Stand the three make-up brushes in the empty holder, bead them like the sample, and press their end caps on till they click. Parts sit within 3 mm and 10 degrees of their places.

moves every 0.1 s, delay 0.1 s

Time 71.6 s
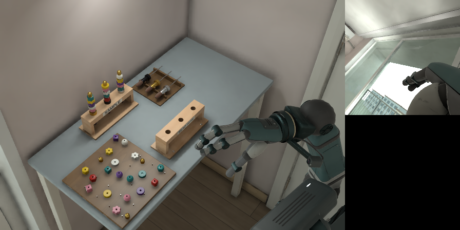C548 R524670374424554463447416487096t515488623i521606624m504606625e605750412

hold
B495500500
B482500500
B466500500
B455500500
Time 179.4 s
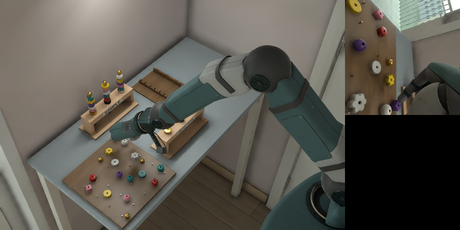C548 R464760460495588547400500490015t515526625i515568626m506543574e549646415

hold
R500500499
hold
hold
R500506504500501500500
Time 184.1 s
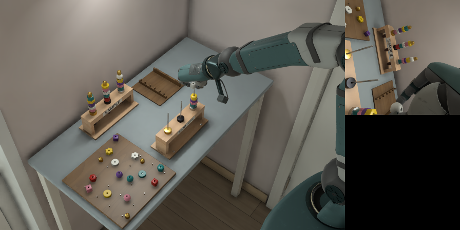C548 R517724484512588546403500525007t516531624i515561625m507544568e588624404

hold
R503507508500502500500t499505499
R506513515500503500500
R504512513
R502507505500501500500
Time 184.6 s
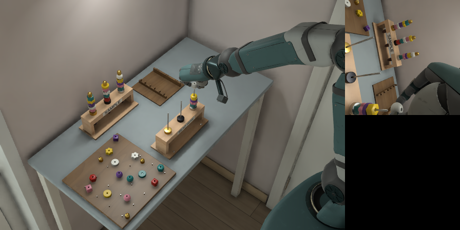C548 R518727488513588545404500528007t515531624i515561625m507544568e587625407

R501505500
R501507500
R500509501
R500511500
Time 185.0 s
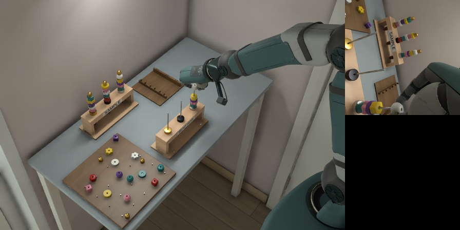C548 R518730489513588545404500529007t515531624i515561625m507544568e585626408

R500513500
R500514500t500503499i501496499
R500510500t500501500i500499500
Rt500499500i500501500
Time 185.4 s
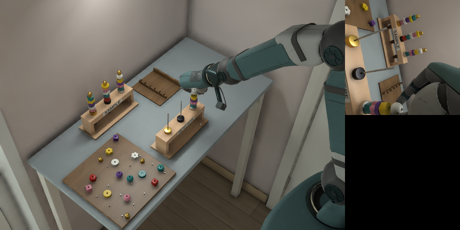C548 R518736489513588545404500528007t515531624i516561625m507544568e583627411

Rt500497500i500503500
Rt500496500i500504500
R500500500
Ri499503500m500500502
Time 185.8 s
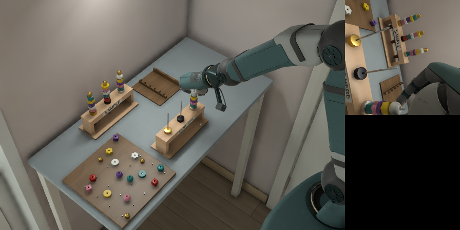C548 R518736489513588545404500528012t514527625i516565625m507544568e583628412

hold
Rt501500500i500501500
Rm500500502
Rm500500502
hold
Rm500500502
Rm500500502
hold
Rm499500502
R500500499
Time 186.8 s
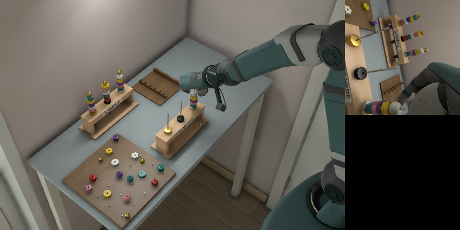C548 R518736489513588545404500528014t515526625i515567625m507543573e583627412

hold
Rm500500501
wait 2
R500490500
R498480497500499500500t500502500i500499500
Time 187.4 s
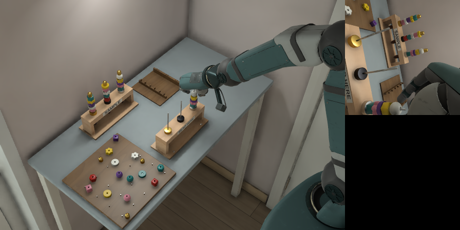C548 R518736488513588545404500528014t515526625i516567625m506543574e583627411

R492478489500497500500t500506499i500495499m500500498
R484482480500494500500t500501500i500499500m500501500
R475490470501491500500t500504499i500496499m500500499
R469496462501488500500t500499500i499500500m500500501
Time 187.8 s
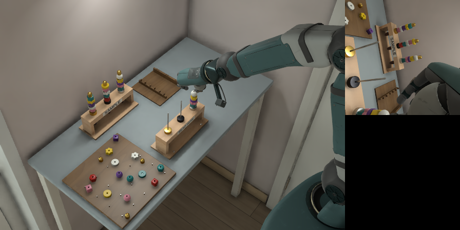C548 R515728484511588546403500524009t515530624i516564625m506543573e586625406

R466500458501487500500
R465500457501487500500
R466503458501487500500
R467509460500488500500
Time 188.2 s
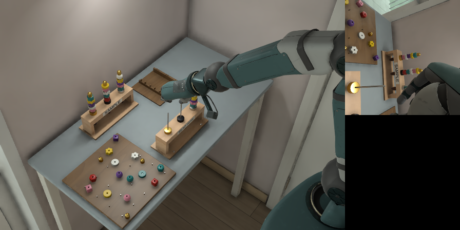C548 R502727468503587549400500507010t515529624i515564625m506543574e585625402

R471523465500490500500
R476536470500491500500
R479543474500492500500
R481545476500493501500
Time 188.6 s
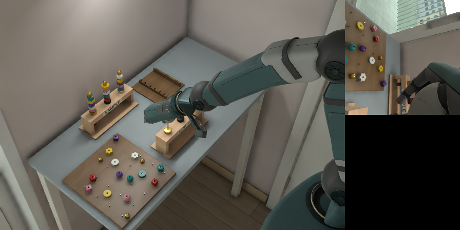C548 R490736455496587550400500492010t515529624i515564625m506543574e577627403

R481545476500493501500
R482543477500494501500
R485535481500495500500
R490525486500496500500
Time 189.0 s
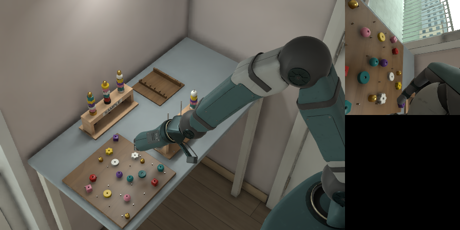C548 R482754445491586550402500483010t515529624i515564625m506543574e562635407

R495513491
hold
hold
hold
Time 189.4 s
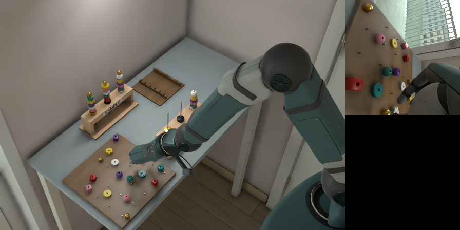C548 R480761442490586549402500479010t515529624i515564625m506543574e556639408

hold
R499507504
R499513508500501500500
R498516510500502500500
R499514509
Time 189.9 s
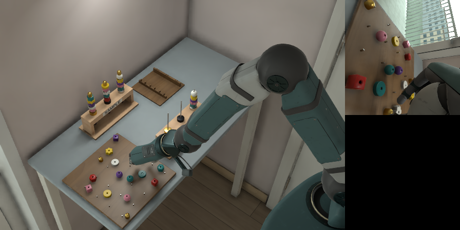C548 R479764443490586550402500480010t515529624i515564625m506543574e554640409

R500509505
hold
hold
Rt500504500i500496500
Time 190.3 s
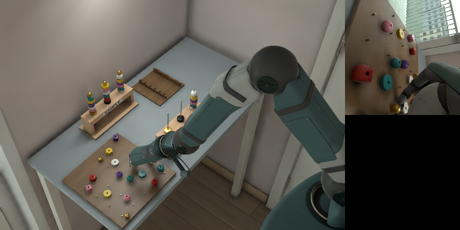C548 R479767445491586550402500481010t515529624i515564625m506543574e551643411

hold
Rt500504500i501496500
Rt500504500i501496500
Ri501496500
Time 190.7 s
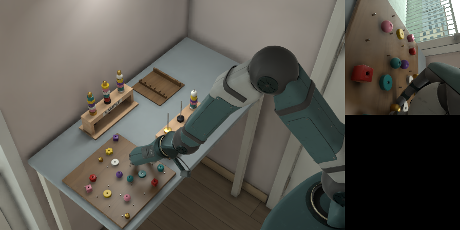C548 R479767445491586550402500481004t515533624i516561625m506543574e551643411

Rt500504500i500495500
Rt500502499i500497499
Rt500503498i500496498m500500497
Rt501506498i501494498
Ri501495499m500500497
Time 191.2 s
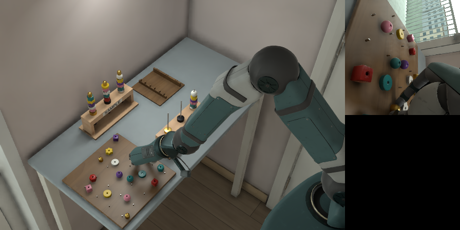C548 R479767445491586550402500481003t515534624i516559625m506543574e551643411

Rm500500497
Rm500500497
Rt500505499
R500498501
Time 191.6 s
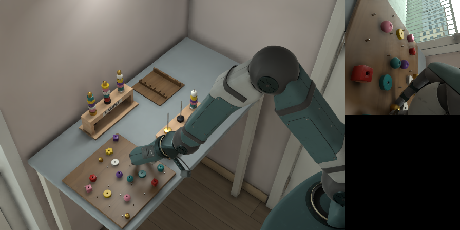C548 R479767445491586550402500481002t515534624i516559626m506544569e551643411

R500489501
R502477502500501501500
R507463507500502501500
R513455513500504500500
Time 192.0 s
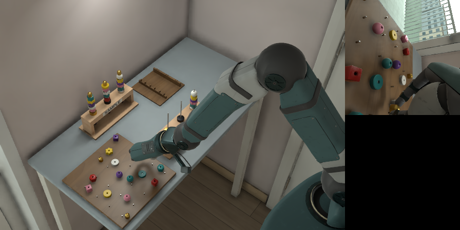C548 R480761446490586550402500482002t515534624i516559626m506544569e554640410

R517451518500505499500
R519450520500505500500
R520451520500506500500
R520453521500506500500
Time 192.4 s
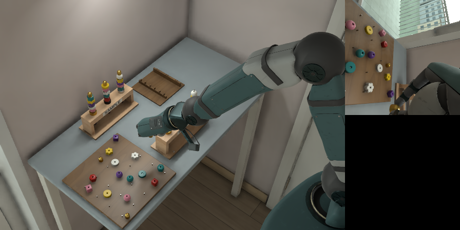C548 R487741453494586551401499489002t515534624i516559626m506544569e570630406

R524459526500507499500
R529468531500509499500t501506499m500500499
R534481536500511500500i501494498
R538492540500512500500m500500498
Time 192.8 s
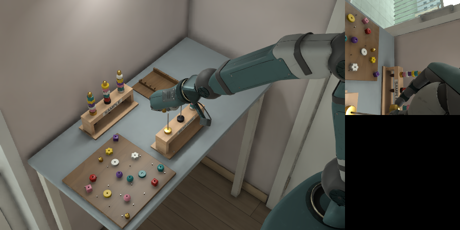C548 R497725463500586551400500500002t515534624i516559626m506544568e583625401

R540498542500513500500t501506498
R539499541500512500500
R532501534501510500500
R524502526501507500500
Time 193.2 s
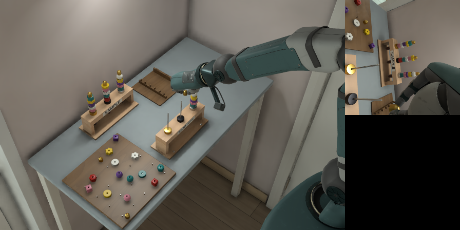C548 R513724479508586550401500517002t515534624i516558626m506544567e588624402

R514502515500504499500
hold
hold
hold
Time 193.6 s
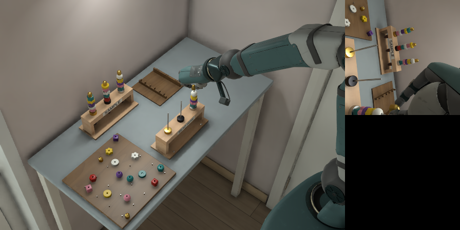C548 R517724484511586549402500522002t515534624i516558626m506544567e589624404

hold
hold
R502506509501502500500
R504511516500503500500
R503511513
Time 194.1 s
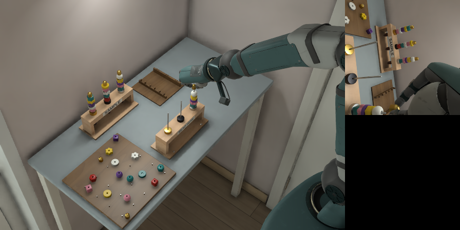C548 R518726486512586550403500523002t515534624i516558626m506544567e588625405

R501507505500501500500
R501505500
R501506500
R500507500
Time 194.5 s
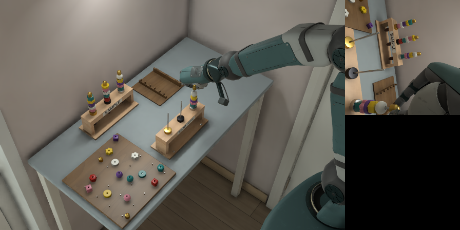C548 R518729488513586549403500525002t515534624i516558626m506544567e586626408

R500506500t501505499i500496499
Rt500502500i500499500
Rt500499500i500501500
R500500500t500497500i500503500
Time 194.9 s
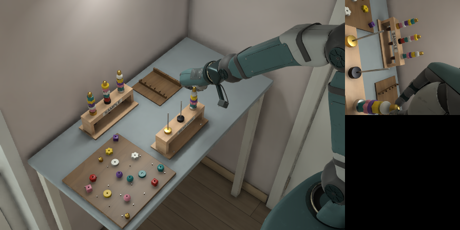C548 R518731489513586549403500525002t515534625i516559626m506544567e585626409

Rt500496500i500504500
Ri500503500
Ri500503500m500500502
Ri499501500
Rm500500502
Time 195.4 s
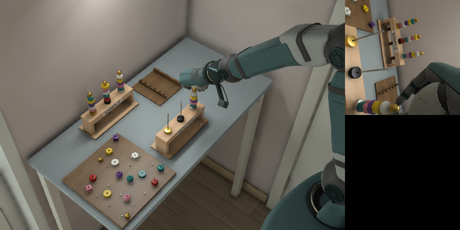C548 R518731489513586549403500525008t515530625i516563626m506544568e585626409

Rm500500502
Rm500500502
Rm500500502
Rm500500502
Rm500500502
Rm500500502
R500498500t500496500i500504500m500500502
R500490499m500500502
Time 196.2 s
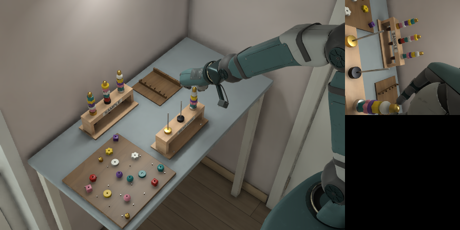C548 R518731489513586549403500525009t515530625i515564626m507543572e585626409

R498482497
R493481489498499501500
R486485479497498502500
R479493468495497502500
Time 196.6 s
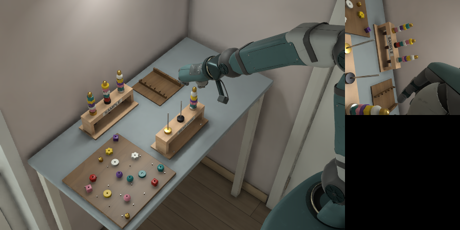C548 R516725485511587548403500524014t515526625i515567626m507543574e587625406

R474500460494496502500
R472504456493495502500
R471505455493495502500
R471510456493495502500
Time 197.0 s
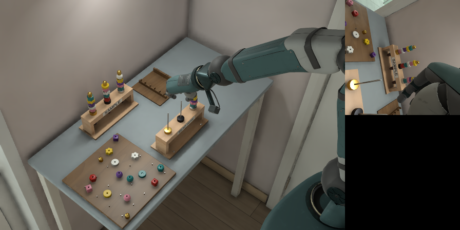C548 R506725469506591541402499518014t515526625i515567626m507543574e588624401

R472516457493496502500
R472522458494496502500
R473525459494496502500
R474527460494496501500
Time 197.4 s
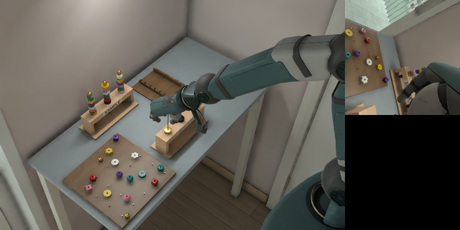C548 R495732452502594533401498512014t515526625i515567626m507543574e583625401

R474527460494496500500
R474527460494496500500
R474527460494497501500
R474527460494497501500
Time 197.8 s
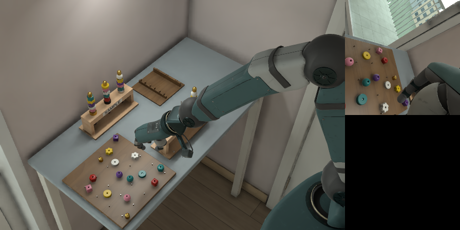C548 R485743436500597525400498507014t515526625i515567626m507543574e572629402

R474527459494497500500
R475527460494497499500
R476526462495497499500
R481522469496498500500
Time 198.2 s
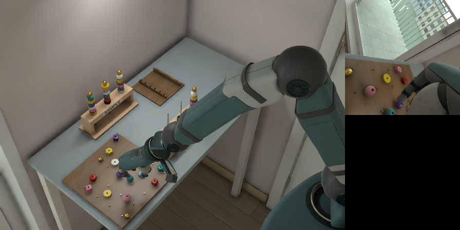C548 R474755420500599517400500503014t515526625i515567626m507543574e560634400

R486516477497499500500
R493508487
hold
hold
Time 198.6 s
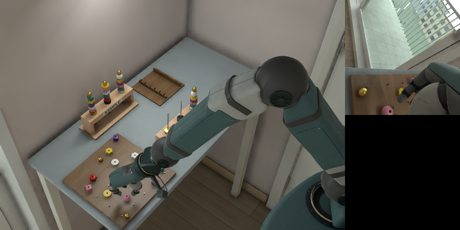C548 R469761412501599513400500501014t515526625i515567626m507543574e552639398

hold
R500506500
R500513500500500500500
R500516501
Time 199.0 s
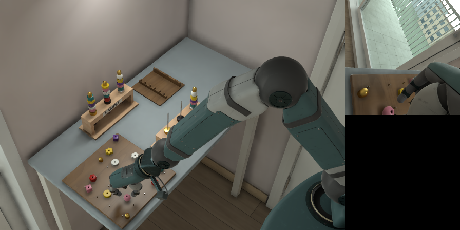C548 R469761412500599513400500501014t515526625i515567626m507543574e552639398

R500514501
R500508501
hold
R500500500
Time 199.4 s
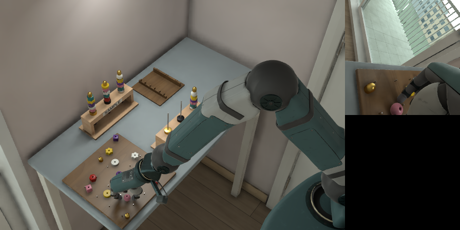C548 R469767412500599513400500501014t515526625i515567626m507543574e548642399

Rt500507500i500493500
hold
Ri500493500
Ri501494500
Rt500504498i501494498
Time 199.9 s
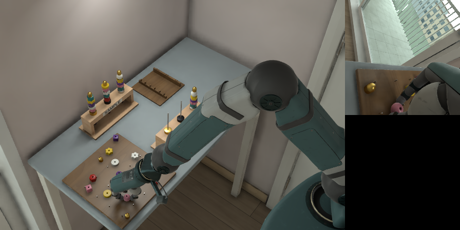C548 R469767412500599513400500501007t515531625i515563626m507543574e548642399

Rt500506498i501493497m500500497
Rt501509498i501492498
Rt501508499i501493499m500500497
Rm500500497
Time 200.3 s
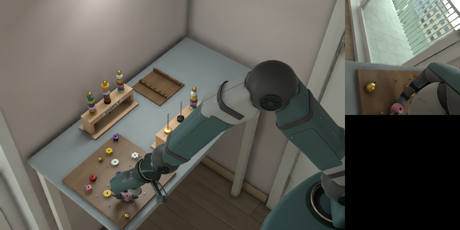C548 R469767412500599513400500501006t515531624i515560626m507544572e548642399

hold
hold
R501491502m500500498
R502480504500501500500
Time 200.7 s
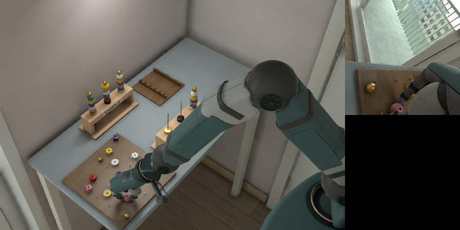C548 R469767412500599513400500501006t515531625i516561627m507544569e548642399

R508472514500503500500
R514469524500506500500
R518469533500508500500
R520470537500509500500
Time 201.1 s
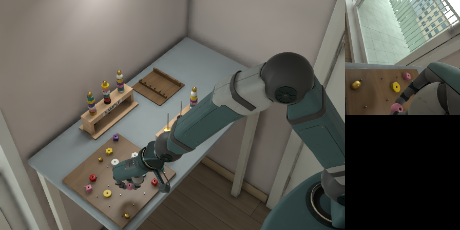C548 R472757418501599513400500506006t515531625i516561627m507544568e556637400

R521471539500509500500
R521471540500509500500
R522472540500510499500
R522472540500510499500
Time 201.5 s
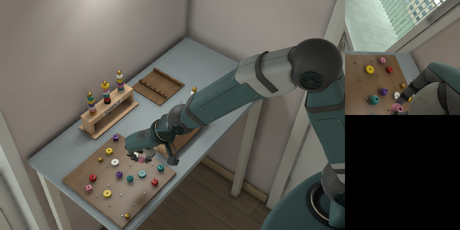C548 R480744433502599513402499519006t515531625i516561627m507544567e568630402

R522471541500510500500
R522471540500509500500
R522472540500509499500t502508498
R520473538500509499500
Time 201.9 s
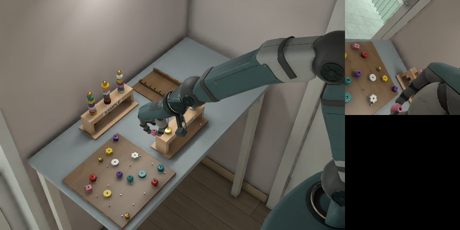C548 R489732448504599512405500533006t515531625i516561627m507544567e578627402

R517478532500507500500
R513485523501505500500
R507492513
R503497506500501500500
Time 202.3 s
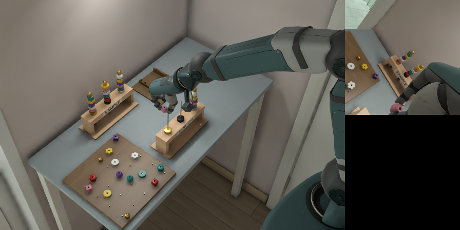C548 R496723461505599512409500542006t515531625i516561627m507544567e583625403

hold
hold
R503509502500501500500
R505517504
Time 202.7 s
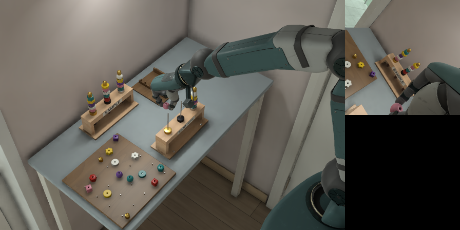C548 R497722462506599512410500543006t515531625i516561627m507544567e583625403

R504515504
R502509502
R501507500
R501510500
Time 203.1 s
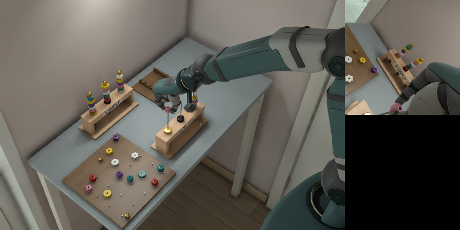C548 R498728463506599512410500544006t515531625i516561627m507544567e582626404

R500512500
R500514500499502501500
R500514501496507503500
R501514502493512504500
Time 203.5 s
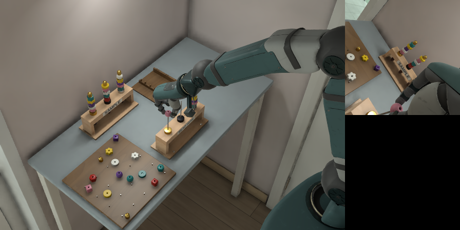C548 R498732463506599512410500544006t515531625i516561627m507544567e579627406

R501513503491515505500
R501514502491516506500
R502514502492516507500
R502515502493515507500
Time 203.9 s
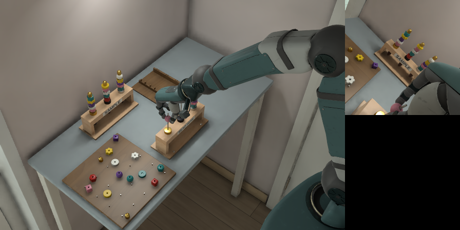C548 R498739464500600499421500562006t515531625i516561627m507544567e577629409

R502520501495509504500
R501523500t501506498i500494498
R500516500t500502500i500498500
R500506500t500499500i500501500
